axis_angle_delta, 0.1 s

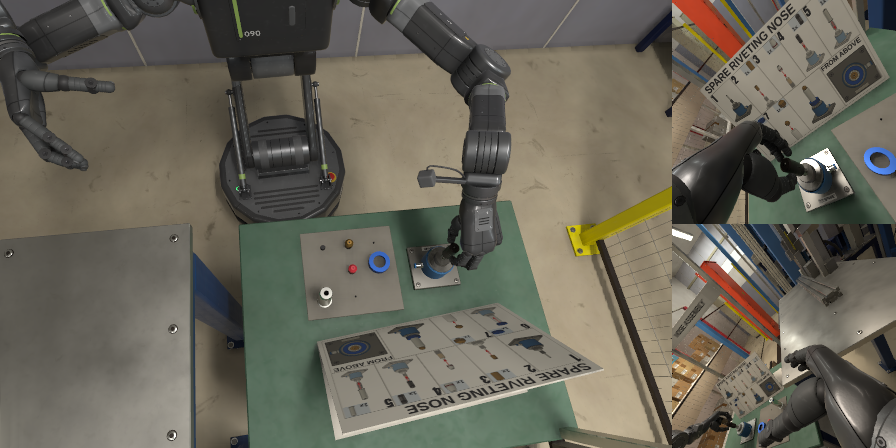R 431 -284 387, 35 91 -24, 91 -39 -13, 96, tips 15 -12 123, 21 106 124, 4 106 125, -13 107 122, -28 104 102. L 637 299 148, 0 0 -100, -100 -3 0, 24, tips 15 -28 124, 24 -67 125, 6 -66 125, -10 -40 66, -22 -40 59. Base. Camera 825 -33 911, -33 13 -93, 17 98 7

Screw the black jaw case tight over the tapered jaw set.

right position: 0.1 0.0 0.0
left position: 0.1 0.0 0.0; gripper: 2.0; thumb: 0.0 -0.3 0.0; index: 0.0 0.3 0.0; middle: 0.0 0.3 0.0; ring: 0.0 0.0 0.0; little: 0.0 0.0 -0.1
base: 0.0 0.0 0.0
